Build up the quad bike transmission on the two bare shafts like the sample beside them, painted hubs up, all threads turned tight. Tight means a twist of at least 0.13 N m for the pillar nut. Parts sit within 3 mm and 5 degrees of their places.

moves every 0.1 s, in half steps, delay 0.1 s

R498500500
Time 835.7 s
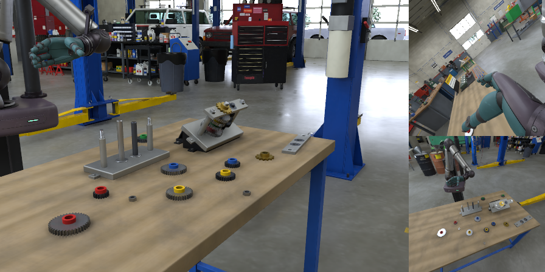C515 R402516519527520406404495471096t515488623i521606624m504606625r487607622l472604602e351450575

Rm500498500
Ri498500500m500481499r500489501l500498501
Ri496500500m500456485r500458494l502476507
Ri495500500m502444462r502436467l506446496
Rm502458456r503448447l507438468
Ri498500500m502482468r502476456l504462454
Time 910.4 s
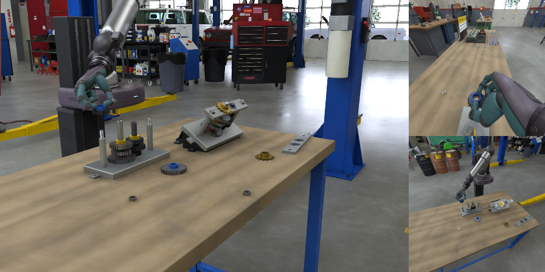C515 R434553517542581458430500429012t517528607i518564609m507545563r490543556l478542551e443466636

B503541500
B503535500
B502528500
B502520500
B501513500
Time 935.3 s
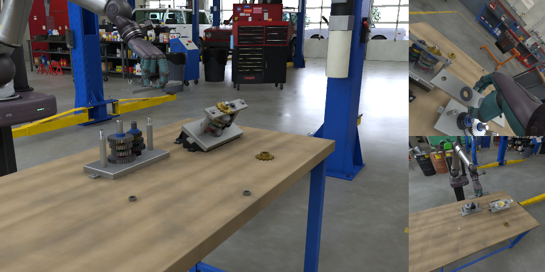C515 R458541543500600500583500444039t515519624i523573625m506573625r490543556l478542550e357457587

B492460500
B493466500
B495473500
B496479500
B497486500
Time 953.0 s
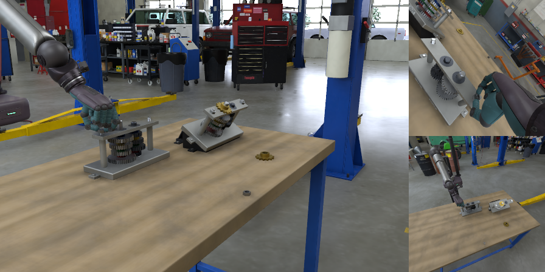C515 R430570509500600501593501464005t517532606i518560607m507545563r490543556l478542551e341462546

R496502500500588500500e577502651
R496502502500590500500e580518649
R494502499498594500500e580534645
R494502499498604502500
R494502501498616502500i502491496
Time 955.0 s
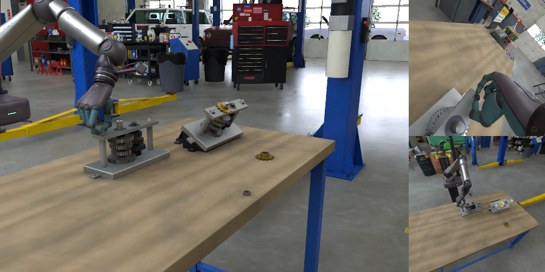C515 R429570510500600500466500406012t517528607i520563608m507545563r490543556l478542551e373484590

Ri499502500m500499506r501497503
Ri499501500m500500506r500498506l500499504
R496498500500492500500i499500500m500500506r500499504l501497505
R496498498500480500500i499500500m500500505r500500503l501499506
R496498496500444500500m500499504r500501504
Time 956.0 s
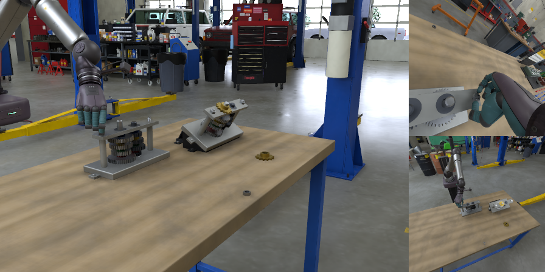C515 R429570509498600501549502413011t517528606i518565608m507543574r490541566l478540559e358467577

R502492500498406496500e419460363
R500492500498412498500e422478359
R500492498498416498500e422494355
R500492496500416498500e424510353
R500492496500414498500e428526353
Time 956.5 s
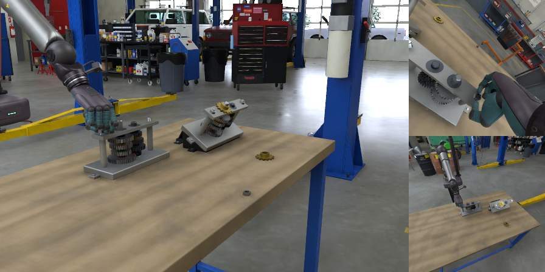C515 R430570509498600499592501460011t517528606i518565608m507543574r490540566l479539560e343462548

R500494498502402498500e431550348
R502494500502388498500
R502492498504374496500
R500492498504366496500
R498494498504360498500
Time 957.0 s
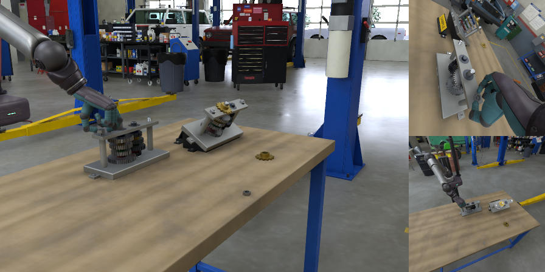C515 R431570510499600499592502540011t517528606i518565608m507543574r490540566l479539560e333476519

R496496498502360498500t501503500i500496500
R494498499502382500500t500505500i500495500
R494498499502414500500i500495500
R494498499502456502500t500503500i500496500
R494498499502494500500t500502500i500500499
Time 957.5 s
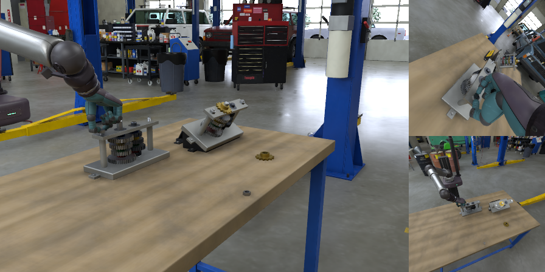C515 R431569510500600499538500592005t517532606i518561609m507543574r490540566l479539560e343494510

R494500499502544500500t500502500i500500499
R496500500500590500500t501500499i501496498l500500499
R496500500500622500500t501503498i501492497m500500497r500500497l500500498
R494500499500638500500t502507496i502489495l501500497
R494500499500644498500m500500497r500500497
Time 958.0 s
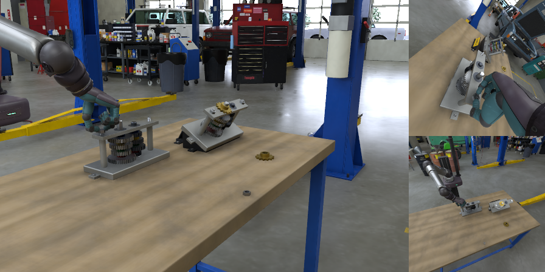C515 R431569509499600499584501555005t517532606i518561608m507543572r490540564l479539558e333481515

R492502501500644498500t501509496i502489495m500500497r500500497l501501497
R492502501500628498500m500500497r500500497
R494500501500610498500m500500497r500500497l500500498
R494500501500596498500m500500497r500500497l500500498e567456650
R496500504500588498500
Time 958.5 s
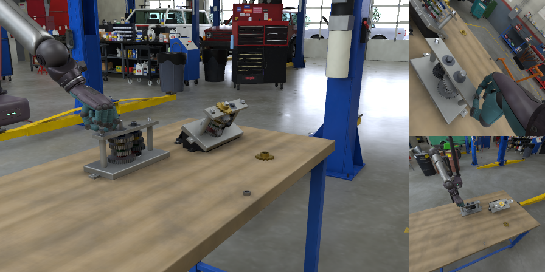C515 R430569509499600501595501469005t518533606i518561608m507543567r490540560l479539554e340463543

R496500504500584498500m500500497r500501497l500501498e576492649
R496500504498582500500e574508643
R496502504498584500500e571522635
R496502504498596500500m500501498r500501499l500501499
R498502504498610500500
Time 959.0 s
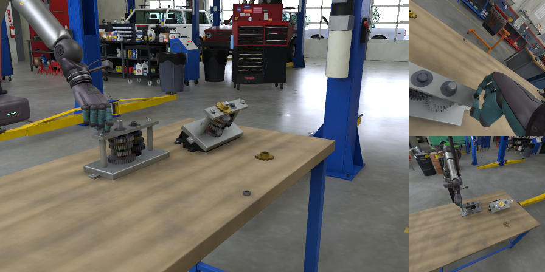C515 R430569509500600501559501420004t518533606i518561608m507543564r490541557l479540552e354464572

R498500504498624500500
R500500504498634500500t500507497i502490495m500501499r499501499l500501499
R500500504498620500500t500503499i501495498r500501500
R500500504498592502500t500500499i500501500m500500501r500499500l500499500
R500500502498552502500t501497501i500503500m500499501r500499501l500499501
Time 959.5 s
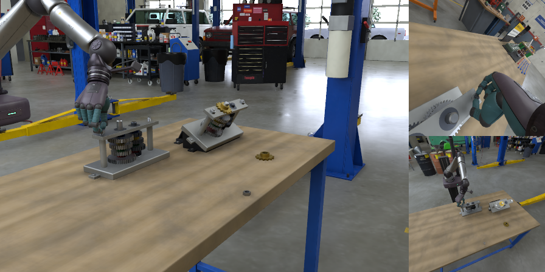C515 R429569510500600500479500402005t517533606i518561609m507545563r490542557l478542551e371481590

R500500502500516500500t500495500i499504499
R498500500500468500500
R496500500500420500500t500499500i500503500m500500502r500500502l501500501
R496498498500382500500m500499506l501499504
R496500498500364500500i500501500m500500506r500499506l501499503
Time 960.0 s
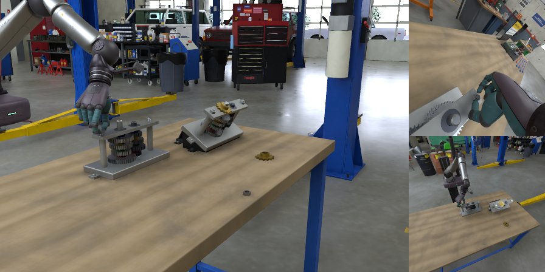C515 R430570510499600500506501400011t518529606i518566608m507544566r490541559l478540553e366475588

R498498500500370498500m500500506l500499502
R500496500498388498500m500500505r500500503l500500502
R500492500498404496500t500499500r500500502l500500502
R500492500498412498500m500500503r500500502e422472359
R500492498500414498500l500500502e422488355
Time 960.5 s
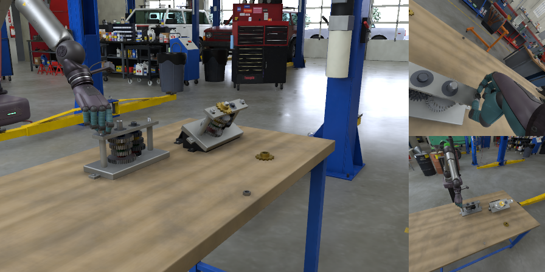C515 R430570510498600500577501436011t518529606i517566608m507543573r490540564l478540557e349462562

R500494498500416498500r500500502e426504355
R500494496500418498500l500500502e430520358
R500496498500408498500e430540352
R502494498502394498500
R500492498502380496500l501499501
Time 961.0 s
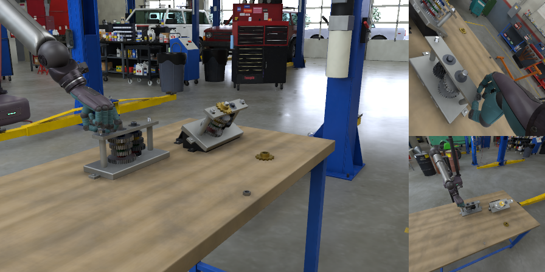C515 R430570510497600499600502496012t518528606i517566608m507543574r490540566l478540559e335467533

R500492496504370496500
R498492496504362496500
R498496498504358498500
R496498498502370498500t500505500i501495500
R496500500502400500500
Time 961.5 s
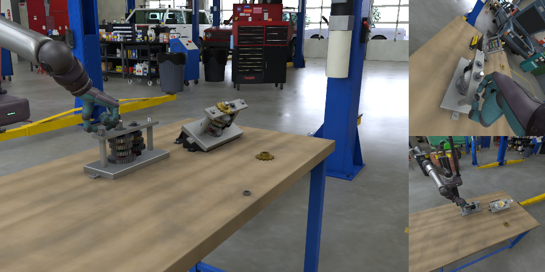C515 R431569510500600499559501580010t518529606i518565608m507543574r490540566l479539560e337489511

R496500500502434500500i501495500
R496498500502466502500t499500500i500499499
Rt500500499i500497498m500500499r500500499l500500499
Rt500503498i501493496m500500497r500500497l500500497
R496500500l501500497
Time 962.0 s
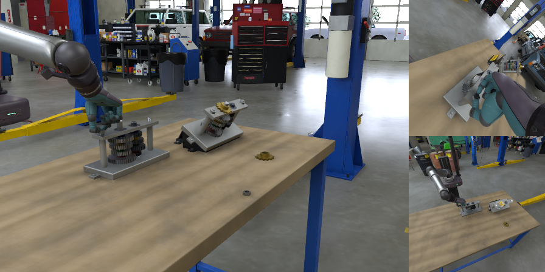C515 R431569510500600500534500594006t518532606i518562608m507543573r490540565l479539559e344496510

Rt500502499i501495498m500500497r500500497
R496500500500502500500t500504498i501493497m500500497r500500497l501501497
R496500500500508500500t500505498m500500497r500500497
R496500498500520500500i501492496m500500497r500500497
R496500498500558500500t501506497i502491495m500500497r500500497l500500498
R496500498500596500500t501508497i502489495m500500497l500500498
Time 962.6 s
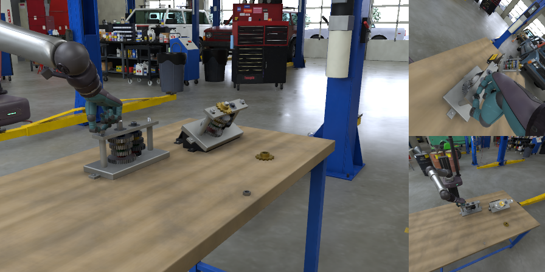C515 R431569510500600500540500592005t518533605i518562608m507544568r491540560l479540554e341494510

R496500498500626498500m500500497r500501497l500500498
R494500499500640498500
R494502499500644498500m500501498l500501499
R494502501500642500500
R494502501500628498500m500501498r499501499l500501499
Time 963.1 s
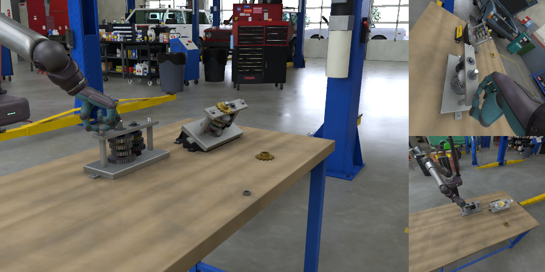C515 R431569509499600500597501525005t519533606i518561608m507544564r491541557l479540552e332471524

R494502501500610498500
R494502501498594498500e569456652
R494502501498588498500r500502499l500501499
R496502504498584498500e576494649
R496502504500584498500
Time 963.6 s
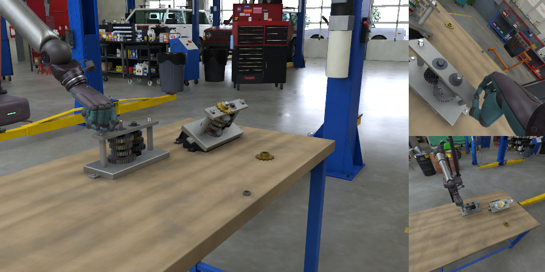C515 R430569509499600500587501451005t519533605i518561608m507545563r490542556l478542551e346461556

R496502504500584500500e571524633
R496502504500596500500
R496502504498610500500
R498502504498624500500e588584620
R498502504496634502500t499507497i502491495
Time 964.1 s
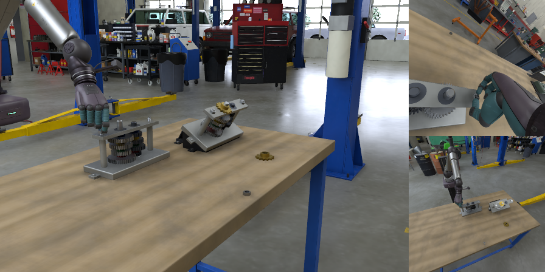C515 R430569509500600502536502407005t519533606i518561608m507545563r490543556l478542550e362470583

R498502504498620500500t500503499i501496498
R498502504498592500500t500499500i500501500
R498502502498550500500t500497501i499503500
R498502502500512500500t500496501i499504500
R498500500500462500500t500497500
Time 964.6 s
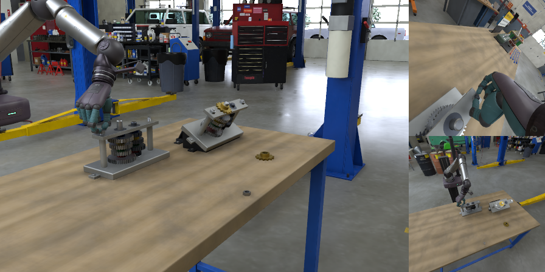C515 R430570510500600500470500405008t518531606i518563608m507545563r490543556l478542550e372483590

R498496498500414500500i500502500m500500501r500500501l500500501
R496496498500380500500m500499505r500498504l500498504
R496498498500364500500m500499506r500499504l501497504
R498498500498372498500t499500501m500500506r500498507l500499504
R500496500498388498500m499500506l500500502
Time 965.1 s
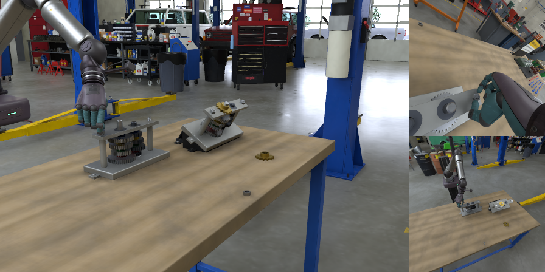C515 R429570509499600501537502407011t518529606i518565608m507544568r490541559l478540554e359467578

R500494500498404498500m499500505r500500504l500500502e421456363
R500494500498412498500m500500504r500500502e422474357
R500494498500416496500m500500502r500500502l500500502e422490355
R500492498500418496500
R500492496500416498500l500500502e428522359
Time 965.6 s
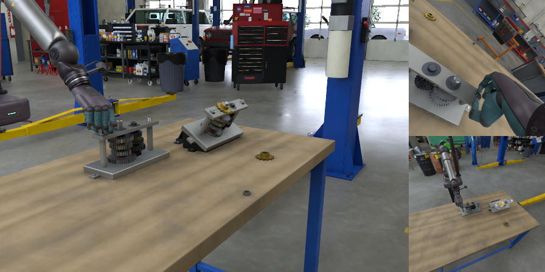C515 R430571510498600500588502452011t517529607i518565608m506544574r490540565l478540557e343462550

R500494498500406498500r500500501e430542352
R502494498502392498500l501499502
R502492498504380496500
R500492496504368496500
R498494496504362496500
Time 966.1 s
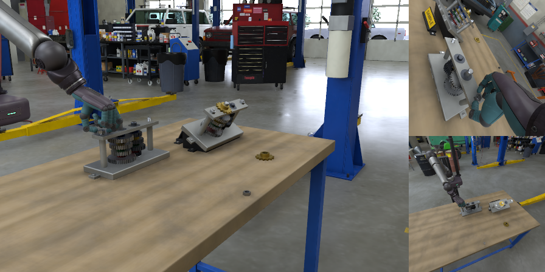C515 R431570510498600499597502525011t517529607i518565608m506544574r490540566l479539560e332475520

R498496498502358498500
R496498498502374500500t500505500i500495500
R496498500502404500500
R494500499502444500500i501495500
R494500501502482500500t500498499i500499499
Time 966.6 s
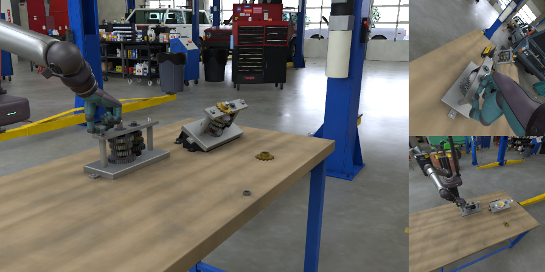C515 R431569510500600499542500591006t517532607i518562609m506544574r490540566l479539560e342494510

R496500500502528502500t500501498i501496497m500500499r500500499l500500499
R498500500500578500500t501505497i501492496m500500497r500500497l500500497
R496498498500614500500t501508497i502491496l501500497
R494498497500634500500m500500497r500500497
R494500499500642498500t501509496i502490495m500500497r500500497l501501497
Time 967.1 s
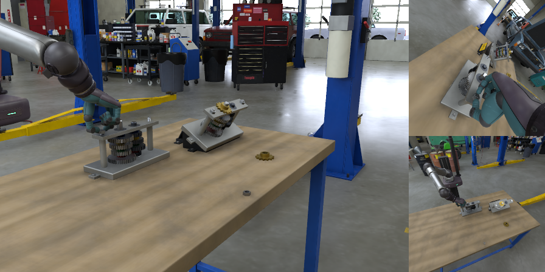C515 R431570510499600499574501568006t518532606i518561608m506544571r490540564l479539557e333483513

R494502501500644498500m500500497
R494502501500634498500m500500497r500500497
R494500501500616498500m500500497r500500497l500500498
R494500501500598498500m500500497l500500498
R496500502500590498500m500500497r499501497l500500498e573470651
